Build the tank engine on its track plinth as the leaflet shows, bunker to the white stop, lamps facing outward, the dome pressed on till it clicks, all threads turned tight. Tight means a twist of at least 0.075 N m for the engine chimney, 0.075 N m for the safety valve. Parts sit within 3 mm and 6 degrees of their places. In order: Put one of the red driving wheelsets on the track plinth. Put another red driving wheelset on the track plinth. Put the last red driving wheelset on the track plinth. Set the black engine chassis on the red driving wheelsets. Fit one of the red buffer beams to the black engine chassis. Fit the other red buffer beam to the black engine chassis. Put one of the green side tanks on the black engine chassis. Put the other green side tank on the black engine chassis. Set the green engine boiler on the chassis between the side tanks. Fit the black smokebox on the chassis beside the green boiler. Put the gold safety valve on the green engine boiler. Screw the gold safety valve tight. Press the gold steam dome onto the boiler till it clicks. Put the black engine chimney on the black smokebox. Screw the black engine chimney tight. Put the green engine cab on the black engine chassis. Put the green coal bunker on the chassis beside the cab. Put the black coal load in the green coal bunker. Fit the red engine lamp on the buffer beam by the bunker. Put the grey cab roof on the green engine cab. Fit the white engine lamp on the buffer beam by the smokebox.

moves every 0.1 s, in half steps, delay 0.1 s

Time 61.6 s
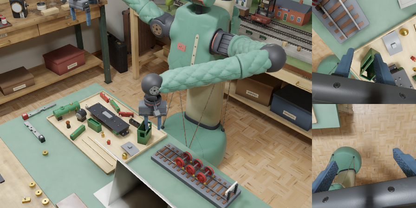C537 R397683681500600500421500562110e413646806 L493729513501600500400501501040e617662545

L408504581499460502500e406482508
L409506584500462500500e400486512
L410510582500462500500e399488513
L411512578501462503500e400490516
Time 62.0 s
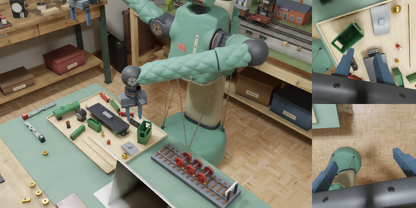C537 R397683681500600500421500562110e413646806 L473731531501600500404501472040e599656547

L411514578501462503500
L414516577500462500500
L415520575500464500500
L423524568499468502500
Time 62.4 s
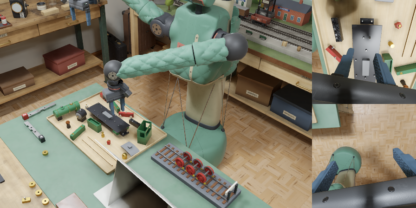C537 R398683681500600500421500562110e413645806 L453735548501600500416501445040e579653552

L442524555501474503500
L461522537501482503500
L483516519500492500500
L497506507500498500500
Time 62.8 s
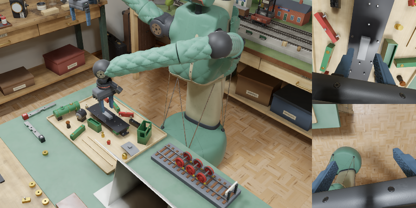C537 R397683681500600500421500562110e413645805 L441740558500600500427500432040e565653556

hold
hold
hold
L503498499
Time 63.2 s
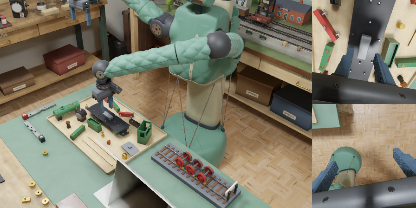C537 R398683681500600500421500562110e413645806 L441741559500600500427500431040e564654557

L505498498
L507498499
hold
hold
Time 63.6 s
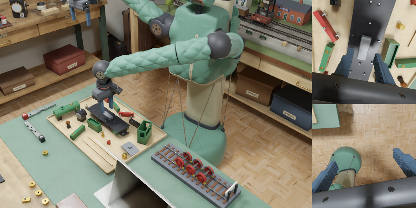C537 R397683681500600500421500562110e413645806 L441741559500600500427500432040e564654556

hold
L502508501
L501522503
L501532503e478520499
L502532501
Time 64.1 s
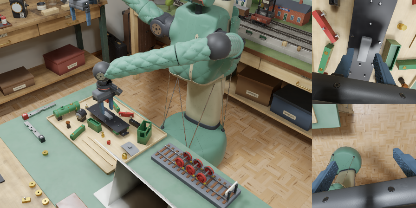C537 R398683681500600500421500562110e413645805 L441744559500600500427500432040e564655556

L504526500
L504518500500500500460
L502508501
L502502501
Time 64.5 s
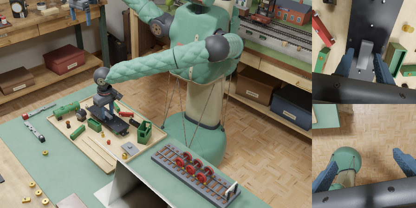C537 R397683681500600500421500562110e413645805 L441750559500600500427500432040e562657556

hold
hold
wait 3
L503476499
L505452498
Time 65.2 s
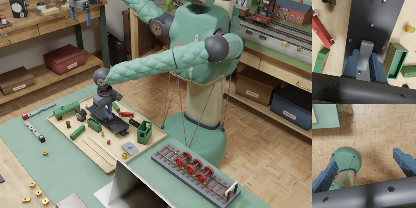C537 R398683681500600500421500562110e413645805 L441751559500600500427500432022e562657555

L512420492499508502500
L525400483499520502500
L544400467500536500500
L559416452500552500500
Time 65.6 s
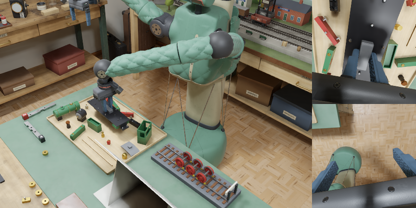C537 R397683681500600500421500562110e413645806 L443737557500600500422500437022e568652556

L568436443500560500500
L571452440500562500500e559516476
L574464439500566500500e559520476
L576470440500566500500e558524478
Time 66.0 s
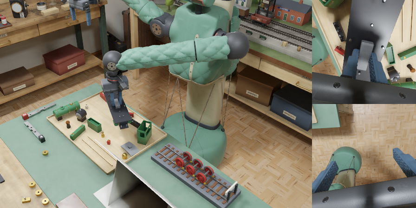C537 R398683681500600500421500562110e413645806 L457723546500600500403500475022e583652552

L575478442500564500500e556528479
L577480438500566500500e556532479
L577486438500568500500e553532480
L574490439500566500500e550532483
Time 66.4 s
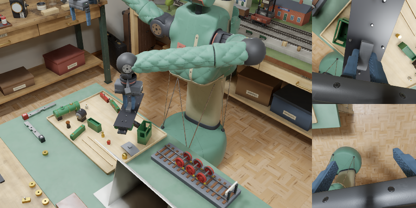C537 R398683681500600500421500562110e413646806 L472718532500600500403500526022e599657547

L574490439500566500500e549532485
L574494439500566500500e548534487
L575498442500566500500e547534488
L575498442500564500500e546534490
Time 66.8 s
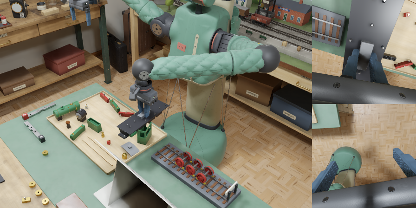C537 R398683681500600500421500562110e413646806 L488718518500600500429500570022e613663544

L574500439500564500500e543532493
L575504437500566500500e542532495
L577506438499568502500e540532494
L576506440499568502500e537530495
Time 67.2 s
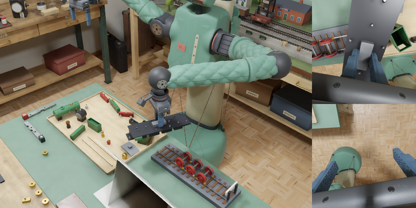C537 R398683681500600500421500562110e413646806 L504719505500600500470500596022e625669543

L576508440500566500500
L574512439498566499500
L573514441500566500500
L573518441500566500500
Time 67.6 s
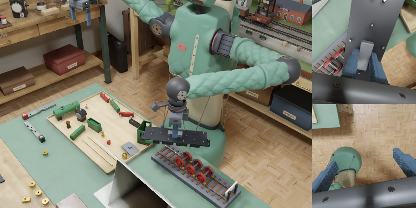C537 R398683681500600500421500562110e413646806 L520722491500600500521500598022e636676542

L569520446500560500500e524524500
L562522451500554500500e518522499
L544522465500540500500e508520497
L526520481500524500500e498518495
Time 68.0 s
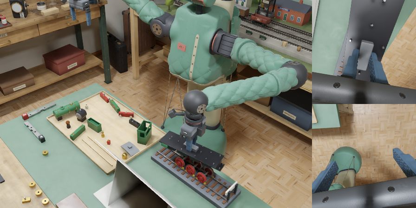C537 R398683681500600500421500562110e413646806 L533727480500600500559500581022e644681543

L512508492e493508497
Le488502497
hold
hold
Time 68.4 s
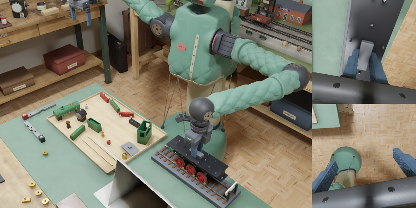C537 R398683681500600500421500562110e413646806 L538731476500600501571500571022e646683543

hold
hold
L499494502
L498494504
hold
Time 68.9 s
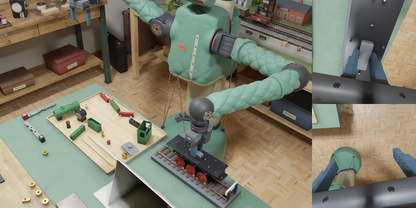C537 R398683681500600500421500562110e413646806 L537731476500600501570500571022e645683543

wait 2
L501496503
L502502501
L500506500
L500506500499502502500
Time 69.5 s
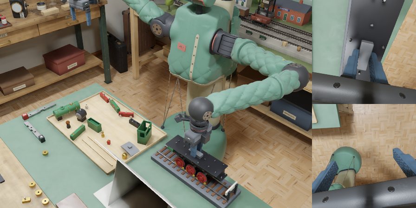C537 R398683681500600500421500562110e413646806 L537732476500600500570500571022e645684543

L499504502
L501504503
L501506503
L502506501
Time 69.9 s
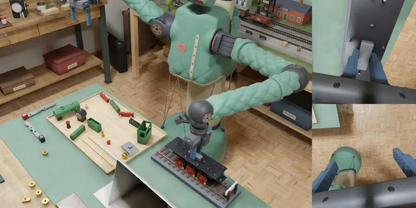C537 R398683681500600500421500562110e413646806 L537734476499600500571501570022e646685542

L501506503
L501504503
L501504503
L501504503
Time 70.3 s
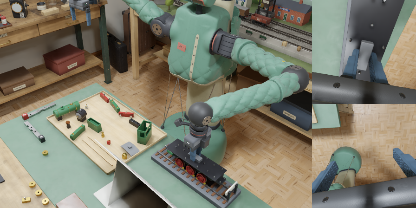C537 R398683681500600500421500562110e413646806 L537737476499600500571500570022e646686542

L501506503
L501506503
L502506501
L502504501
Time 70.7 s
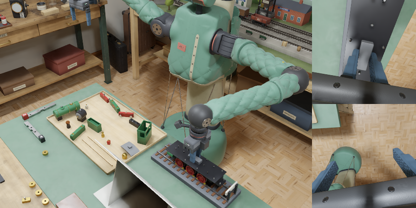C537 R398683681500600500421500562110e413646806 L537739476499600500571500570022e646687542

L501504503
L501506503
L501504503
hold
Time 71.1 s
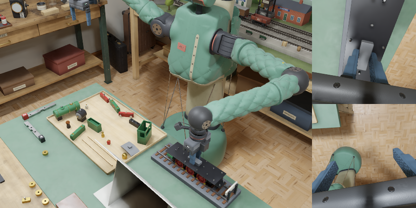C537 R398683681500600500421500562110e413646806 L537741476499600500571500570022e646688542

hold
hold
L502496501
hold
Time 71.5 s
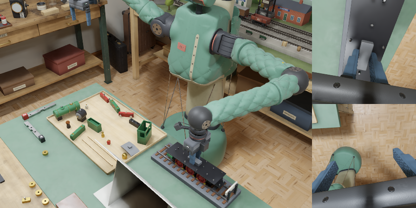C537 R398683681500600500421500562110e413646806 L537741476499600500571500570022e646688542

hold
hold
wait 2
L501498503500500500512
hold
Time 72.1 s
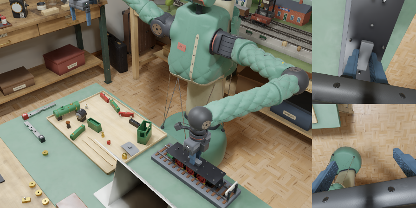C537 R398683681500600500421500562110e413646806 L537741476499600500571500570022e646688542

hold
hold
L502494501
L501480503498498499500
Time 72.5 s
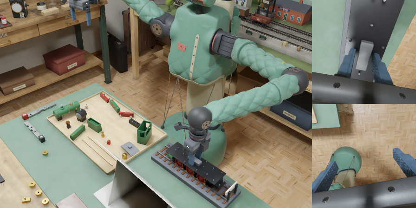C537 R398683681500600500421500562110e413646806 L537741476499600500571500570034e646688542

L496466509498496499500
L481460527500484500500
L466462546500470500500
L450468565500458500500
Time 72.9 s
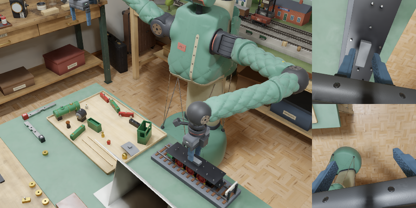C537 R398683681500600500421500562110e413646806 L535736479500600500567500574034e645686542

L438476577500448500540e463480494
L434484582500444500540e460478495
L436488583502446501540e456478495
L436492583502446501540e454482494
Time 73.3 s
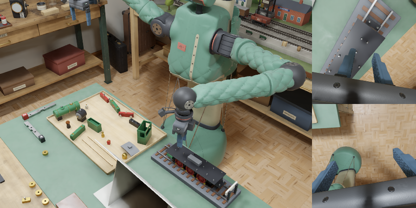C537 R398683681500600500421500562110e413645806 L523731494500600499536501593037e640681542

L436492583500444500531e448480494
L436496583500444500500e448484494
L438500582502444501500e445484495
L435502585502444501500e440480497
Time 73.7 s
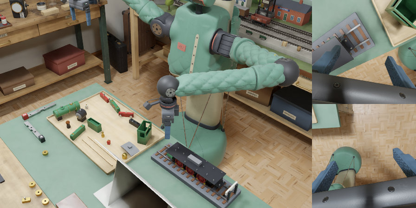C537 R398683681500600500421500562110e413646806 L509730512500600499495501600090e632676541

L437502581499446502500e437480498
L436504583499444502500e433482498
L437506581502444501500e432482500
L438510582502446501500e427482502
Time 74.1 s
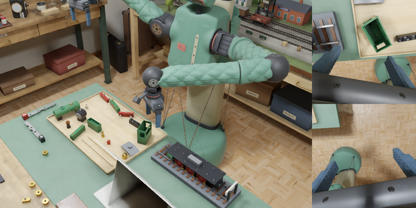C537 R397683681500600500421500562110e413646806 L494731530500600499454501589090e620671541

L436512583500444500500e426482504
L439512580500444500500e421484505
L438516582502446501500e420486507
L438522582501446503500e416488510
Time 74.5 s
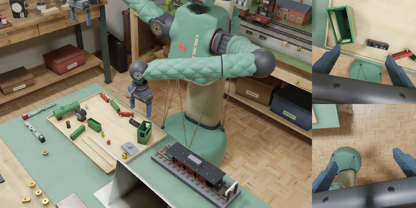C537 R397683681500600500421500562110e413645806 L482734546500600500426501567090e606666543

L438524577499448502500e415490512
L446530570500452500500e418496511
L456536559502460501500e428504509
L471536540501472503500
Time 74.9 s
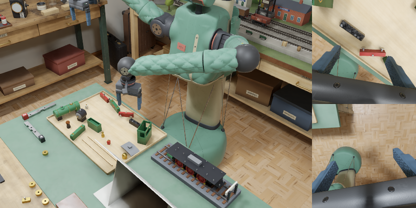C537 R397683681500600500421500562110e413645805 L466741565500600500404500528090e590662546

L486530522499484502500
L498514510
L503504503
hold
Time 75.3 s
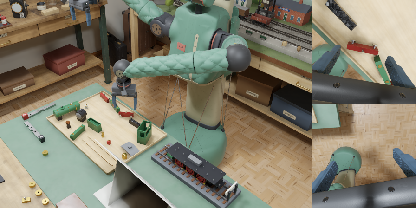C537 R398683681500600500421500562110e413645805 L462747571500600500401500514090e583663546

hold
hold
hold
L503496497
hold
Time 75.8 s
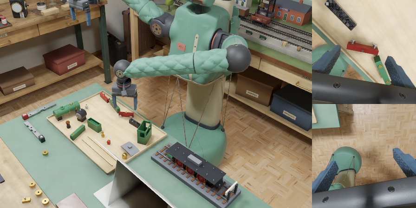C537 R397683681500600500421500562110e413645806 L462748571500600500401500515090e583663546

hold
hold
L504510502500500500504
L505526502
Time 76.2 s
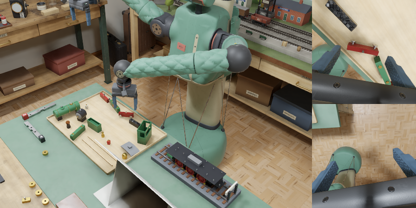C537 R398683681500600500421500562110e413645806 L462747570499600500401500515090e583663546

L504536500
L503538499
L504532502
L504522502500500500460
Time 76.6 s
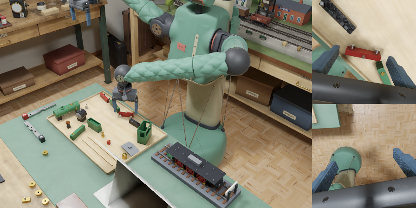C537 R397683681500600500421500562110e413645805 L462754570500600500401500515094e582667545

L503508499500500500460
L503500499500500500460
L502496501500500500460
L502496501500500500490
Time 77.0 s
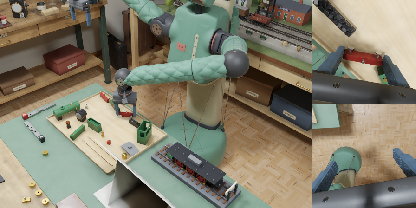C537 R398683681500600500421500562110e413645806 L462758570500600500401500515075e582668545

L502496501500500500490
L502496501500500500490
hold
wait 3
L504478500
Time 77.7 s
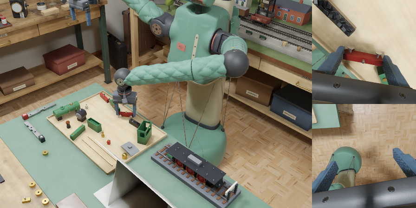C537 R398683681500600500421500562110e413645806 L462758570500600500401500515075e581668545

L506454496500504500500
L515430482500516500500e518480504
L528420467502532501500e535482501
L541420448502548501500
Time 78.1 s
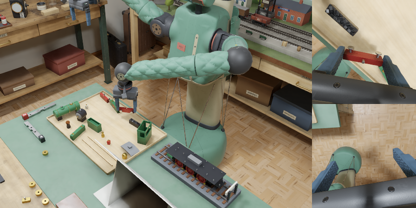C537 R397683681500600500421500562110e413645806 L464748568500600500403500523075e585665545

L550436435500558500500
L554454430500564500500
L554464430500566500500
L555474428500566500500
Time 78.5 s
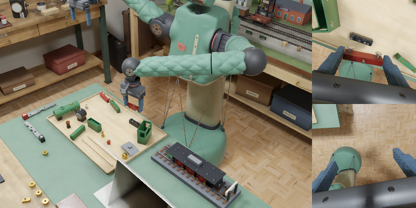C537 R398683681500600500421500562110e413645805 L474735554500600500422499563075e598665543

L554480430498568499500e544522491
L555484428498568499500e543520493
L555486428500568500500e541526492
L555492428500568500500e539530491
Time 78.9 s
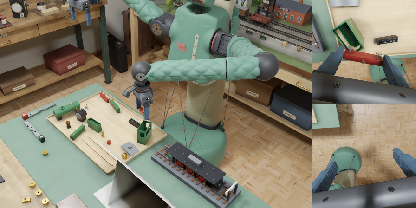C537 R398683681500600500421500562110e413646806 L486731538500600500463500593075e611669541

L558496425500568500500e538530493
L556500425500568500500e536530494
L555504428500568500500e531530494
L555506428499568502500e528528495
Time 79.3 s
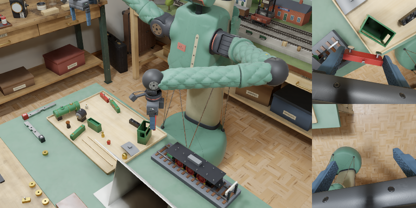C537 R398683681500600500421500562110e413646806 L497731522500600501514499599075e622675540

L556508431499566502500
L552514434498562499500
L546520442498556499500
L533524458500540500500
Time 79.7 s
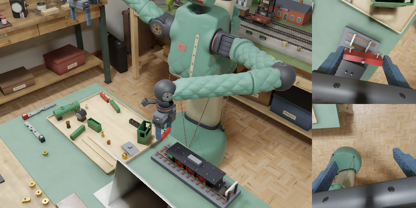C537 R398683681500600500421500562110e413646806 L508734507500600500558500581075e630681540

L521522474500524500500
L509514489500512500500
hold
hold
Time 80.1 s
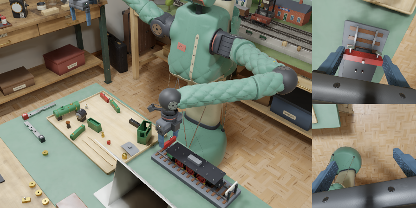C537 R398683681500600500421500562110e413646806 L512739501500600501571500571075e633685539

hold
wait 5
L504500502
L504504500498502499500
L505506498
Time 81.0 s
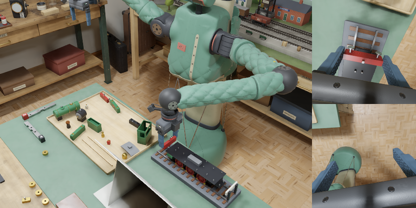C537 R398683681500600500421500562110e413646806 L512739502500600500571500571075e633685539

L506506496
L506508496
L504508500
L504510502
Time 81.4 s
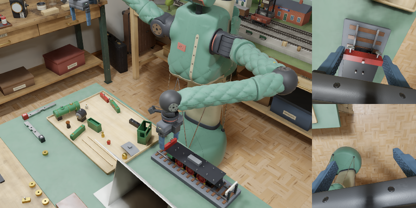C537 R398683681500600500421500562110e413646806 L512741501500600500571500570075e633686539

L502510501
L502508501
L502508501
L502508501e490502498
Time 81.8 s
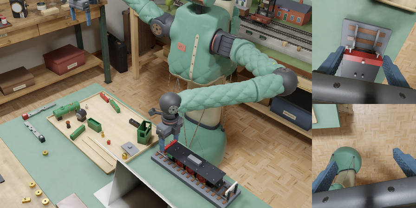C537 R398683681500600500421500562110e413646806 L513744501500600500571500570075e633687539

L502506501e492502498
L502496501e488506497
hold
hold
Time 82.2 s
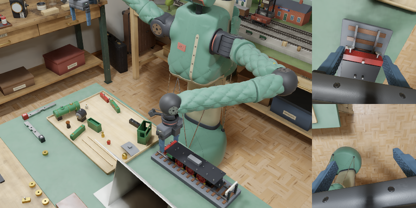C537 R398683681500600500421500562110e413646806 L513744501500600500571500570075e633687539

hold
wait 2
L504498500
hold
L504498500
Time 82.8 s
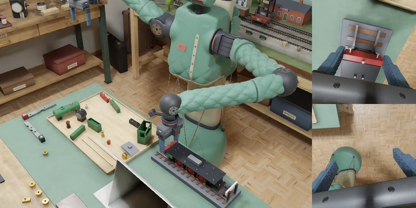C537 R398683681500600500421500562110e413646806 L513744501500600500571500570075e633687539

L503498499500500500513
hold
L502498501
hold
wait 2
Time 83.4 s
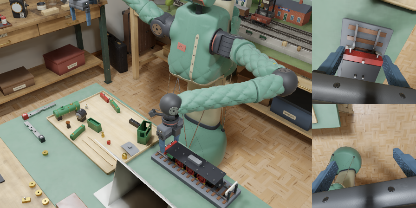C537 R398683681500600500421500562110e413646806 L513744500500600500571500570075e634687539

hold
hold
L502494501
L500480504
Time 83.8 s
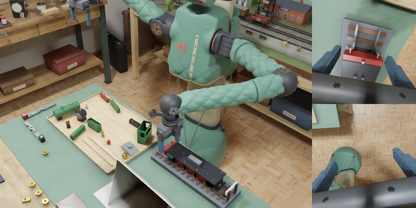C537 R398683681500600500421500562110e413646806 L513745500500600500571500570088e634687539

L495464511499496502500
L478460534499488502500
L457464560500478500500
L438472584501470498500e444476497
